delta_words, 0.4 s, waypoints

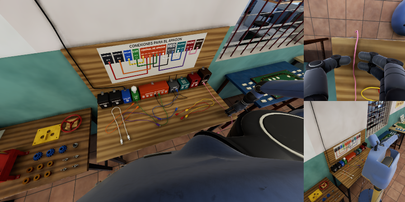R 739 854 465, -1 100 0, -96 -1 -27, 18, tips 0 -21 159, 15 19 160, -15 20 160. Base. Head -20 54. Camera 884, -1 81 58, 100 1 0

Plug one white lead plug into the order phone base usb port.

R down 15 near 1 cw 1 close 1t500500500i500501500m500500500 B500500500
